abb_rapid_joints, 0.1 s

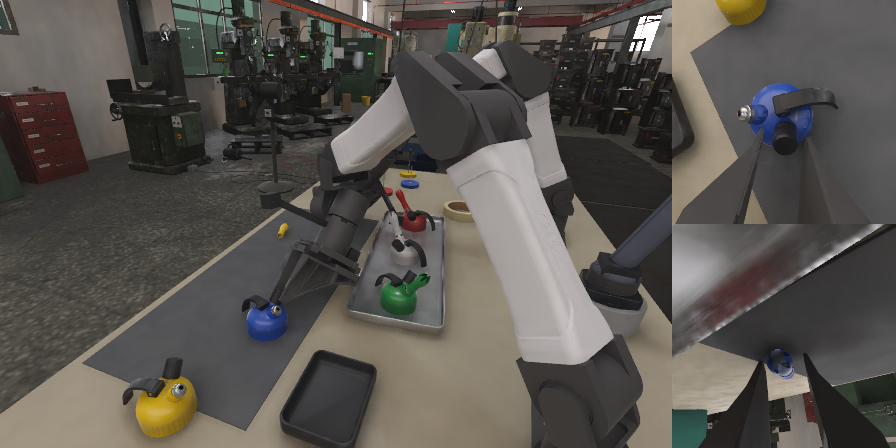R joints 26 27 100 23 115 36, 496 -144 15, 59 -18 -79, 30 96 0, 32. L joints 31 39 88 72 130 -93, 446 238 44, 12 67 -73, 79 -51 -35, 33. Camera 178 583 363, 41 -81 -43, -89 -46 1
T_ROB_R: MoveAbsJ [25.7,27.0,99.7,23.5,114.8,36.2], vmax, fine, tool0;
T_ROB_R: g_MoveTo 31.7;
T_ROB_L: MoveAbsJ [30.5,38.6,87.8,71.9,129.6,-93.2], vmax, fine, tool0;
T_ROB_L: g_MoveTo 33.3;

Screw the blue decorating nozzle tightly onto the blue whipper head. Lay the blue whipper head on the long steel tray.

T_ROB_R: MoveAbsJ [25.7,27.0,99.7,23.2,115.0,36.3], vmax, fine, tool0;
T_ROB_R: g_MoveTo 32.2;
T_ROB_L: MoveAbsJ [30.5,38.6,88.4,71.0,129.7,-93.6], vmax, fine, tool0;
